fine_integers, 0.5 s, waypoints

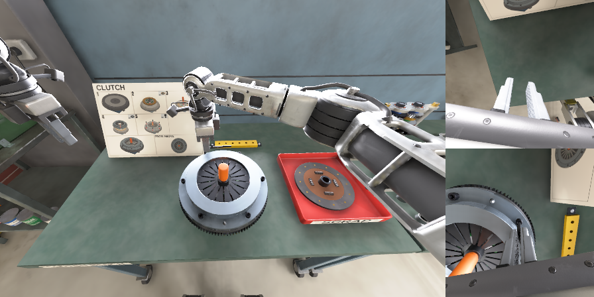R 479 56 144, 0 0 -100, 99 16 0, 5. L 419 419 233, 0 0 -100, -34 -94 1, 24. Base. Head 0 45. Camera 121 0 493, 71 0 -71, 0 -100 0
47906,5594,14390,-20416,-23872,5,518,41929,41928,23258,30880,-5477,-59,2367,0,0,0,12,7860

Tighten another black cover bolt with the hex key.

48064,5672,14210,-18504,-25379,1,0,41930,41908,23252,30880,-5477,-62,2367,-3,7,0,8,7859
